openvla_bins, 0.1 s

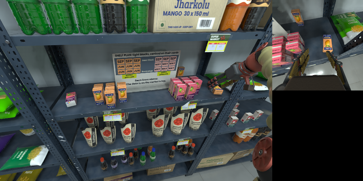R 463 -29 629, 1 35 94, 100 1 -2, 68. Base. Head -10 32. Camera 398, 0 -85 -53

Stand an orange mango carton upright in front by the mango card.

135 129 131 126 131 130 132 128 128 128 128 128
